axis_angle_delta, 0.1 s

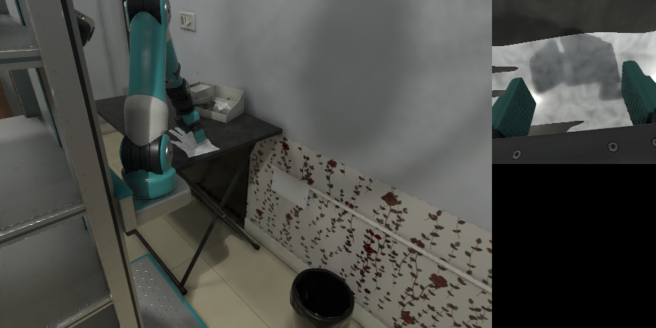R 525 135 767, 29 -4 -96, -12 -99 0, 88. Camera -41 -744 1251, 60 62 -51, 74 -67 5

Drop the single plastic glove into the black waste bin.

position: 0.0 0.0 -0.9
